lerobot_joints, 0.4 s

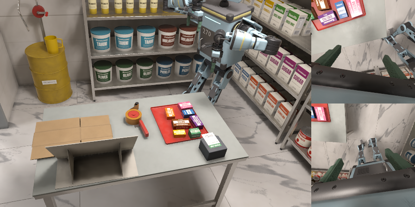R joints 112 8 -64 104 -70 112 -77, 300 6 477, 1 0 -100, 0 -100 0, 110. L joints 125 68 -107 119 101 -91 5, 372 334 336, 0 0 -100, -70 -71 0, 110. Torso joints 510. Base. Camera 1502 1331 1124, -45 -65 -61, -85 53 6
{"right_j1.pos": 112.0, "right_j2.pos": 8.1, "right_j3.pos": -64.5, "right_j4.pos": 104.0, "right_j5.pos": -70.1, "right_j6.pos": 112.5, "right_j7.pos": -77.3, "right_grip.pos": 100, "left_j1.pos": 125.0, "left_j2.pos": 68.2, "left_j3.pos": -107.0, "left_j4.pos": 119.0, "left_j5.pos": 101.5, "left_j6.pos": -91.3, "left_j7.pos": 5.1, "left_grip.pos": 100, "t1.pos": 509.9, "forward.pos": 0.0, "left.pos": 0.0, "turn_left.pos": 0.0}

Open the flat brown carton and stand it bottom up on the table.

{"right_j1.pos": 112.0, "right_j2.pos": 8.1, "right_j3.pos": -64.5, "right_j4.pos": 104.0, "right_j5.pos": -70.2, "right_j6.pos": 112.5, "right_j7.pos": -77.4, "right_grip.pos": 100, "left_j1.pos": 124.9, "left_j2.pos": 68.2, "left_j3.pos": -107.0, "left_j4.pos": 118.9, "left_j5.pos": 101.5, "left_j6.pos": -91.3, "left_j7.pos": 5.1, "left_grip.pos": 100, "t1.pos": 509.9, "forward.pos": 40.7, "left.pos": -55.3, "turn_left.pos": 8.3}
